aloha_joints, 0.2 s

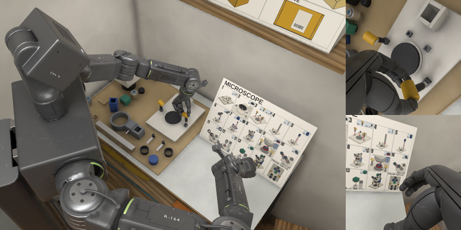R joints 84 40 -115 103 34 -41 102, 551 -93 270, 0 31 -95, 100 -1 0, 55, tips 13 6 104, 20 73 105, 5 73 106, -8 34 55, -18 32 50. L joints 49 33 -68 48 67 -81 125, 517 313 107, 2 -51 -86, 45 -76 47, 25, tips 12 -20 105, 20 -57 106, 6 -58 105, -8 -36 47, -18 -35 43. Torso joints 928. Base. Camera 149 -554 1278, 21 59 -78, 94 -34 0
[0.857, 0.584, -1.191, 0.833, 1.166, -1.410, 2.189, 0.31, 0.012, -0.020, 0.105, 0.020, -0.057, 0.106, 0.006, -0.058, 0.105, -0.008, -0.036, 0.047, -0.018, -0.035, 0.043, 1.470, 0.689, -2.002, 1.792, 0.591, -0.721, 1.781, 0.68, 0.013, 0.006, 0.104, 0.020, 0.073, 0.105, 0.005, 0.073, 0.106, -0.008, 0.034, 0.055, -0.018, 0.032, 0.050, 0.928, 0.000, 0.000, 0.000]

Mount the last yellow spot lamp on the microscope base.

[0.862, 0.573, -1.200, 0.824, 1.160, -1.410, 2.206, 0.13, 0.013, -0.036, 0.101, 0.019, -0.046, 0.103, 0.006, -0.051, 0.103, -0.008, -0.036, 0.046, -0.018, -0.035, 0.043, 1.470, 0.690, -2.002, 1.793, 0.590, -0.721, 1.782, 0.68, 0.013, 0.005, 0.104, 0.020, 0.073, 0.105, 0.005, 0.073, 0.106, -0.008, 0.034, 0.055, -0.018, 0.033, 0.050, 0.928, 0.000, 0.000, 0.000]
